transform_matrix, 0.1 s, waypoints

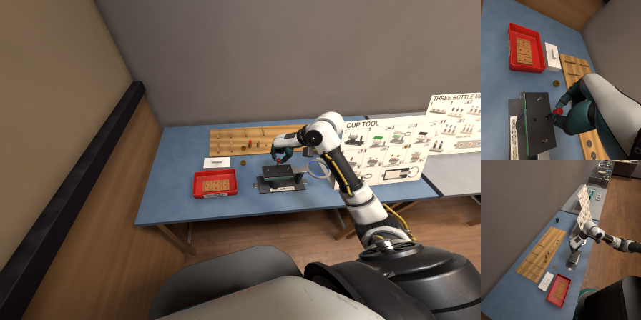R 432 -279 163, 0 1 -100, 71 71 1, 2, tips 15 35 124, 16 59 126, 7 45 63, -10 43 56, -22 41 51. Base. Head -15 50. Camera 66 -25 663, 62 -16 -77, -26 -97 0
matrix: -0.709 0.705 0.000 0.432 0.705 0.709 0.010 -0.279 0.007 0.007 -1.000 0.163; gripper: 0.002; thumb: 0.015 0.035 0.124; index: 0.016 0.059 0.126; middle: 0.007 0.045 0.063; ring: -0.010 0.043 0.056; little: -0.022 0.041 0.051
base: 0.000 0.000 0.000
head: -0.263 0.872

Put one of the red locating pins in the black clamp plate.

matrix: -0.708 0.706 -0.001 0.432 0.706 0.708 0.012 -0.280 0.009 0.008 -1.000 0.162; gripper: 0.001; thumb: 0.016 0.044 0.122; index: 0.017 0.051 0.122
base: 0.000 0.000 -0.001
head: -0.260 0.874
